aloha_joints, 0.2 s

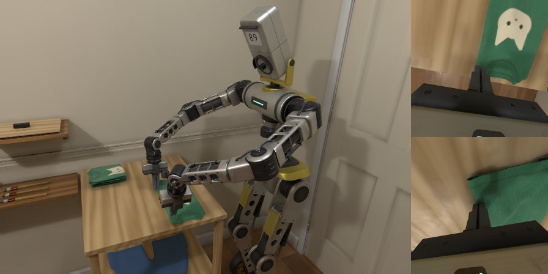R joints 62 29 -82 64 79 -68 122, 522 -169 797, 0 17 -98, -100 -1 0, 2. L joints 72 28 -96 71 94 -57 -50, 515 91 832, 2 -34 -94, -100 -2 -1, 2. Torso joints 459. Base. Camera 748 949 1488, -36 -86 -36, -93 38 2
[1.251, 0.482, -1.674, 1.237, 1.645, -0.996, -0.865, 0.02, 1.083, 0.514, -1.438, 1.122, 1.386, -1.192, 2.134, 0.02, 0.459, 0.000, 0.000, 0.000]

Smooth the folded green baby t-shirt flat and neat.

[1.253, 0.484, -1.672, 1.240, 1.647, -1.001, -0.865, 0.05, 1.082, 0.513, -1.439, 1.120, 1.386, -1.190, 2.133, 0.06, 0.459, 0.000, 0.000, 0.000]
